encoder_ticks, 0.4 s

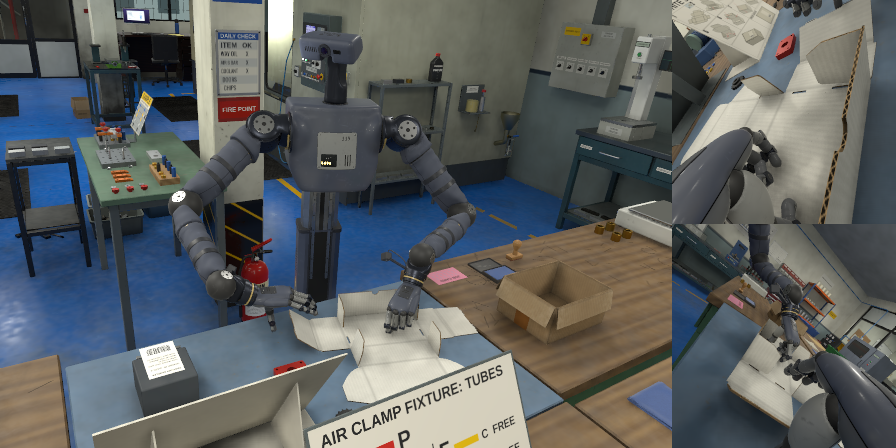R joints 41 47 -59 73 131 -65 -97, 490 -176 63, -1 47 -88, -3 88 47, 96, tips 15 -12 123, 21 104 125, 4 106 126, -13 107 121, -28 104 103. L joints 26 38 -53 101 39 -50 7, 487 116 -1, 1 -1 -100, -74 67 -2, 24, tips 16 -20 106, 17 -74 108, 6 -43 74, -10 -40 66, -21 -39 60. Torso joints 815. Base. Camera 1613 -344 851, -89 21 -41, 20 98 6
2513,2579,1374,2884,3537,1304,942,96,15,-12,123,21,104,125,4,106,126,-13,107,121,-28,104,103,2344,2480,1446,3195,2492,1478,2125,24,16,-20,106,17,-74,108,6,-43,74,-10,-40,66,-21,-39,60,815,0,0,2048

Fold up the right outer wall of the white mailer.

2491,2532,1373,2862,3592,1318,899,92,15,-2,126,21,101,126,4,104,125,-13,101,122,-28,100,104,2341,2470,1439,3169,2489,1485,2119,29,19,-20,108,14,-84,112,6,-43,74,-10,-40,66,-21,-39,60,813,0,0,2048
